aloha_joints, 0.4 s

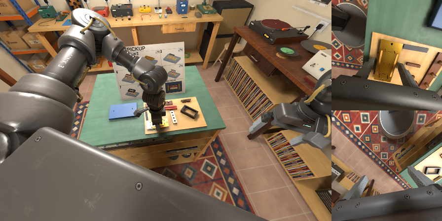R joints 116 39 -94 136 -84 22 -172, 390 -238 236, 0 0 -100, 0 100 0, 110. L joints 98 24 -122 123 -61 -9 124, 411 185 28, 0 0 -100, 87 49 0, 66. Torso joints 750. Base. Head 21 54. Camera 118 26 596, 55 21 -81, 35 -94 0
[1.709, 0.415, -2.136, 2.146, -1.068, -0.162, 2.162, 0.60, 2.019, 0.686, -1.649, 2.378, -1.460, 0.388, -3.010, 1.00, 0.750, 0.000, 0.000, 0.000, 0.360, 0.945]

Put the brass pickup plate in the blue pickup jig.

[1.709, 0.414, -2.135, 2.146, -1.068, -0.162, 2.163, 0.26, 2.019, 0.686, -1.649, 2.378, -1.460, 0.388, -3.010, 1.00, 0.750, 0.000, 0.000, 0.000, 0.360, 0.945]
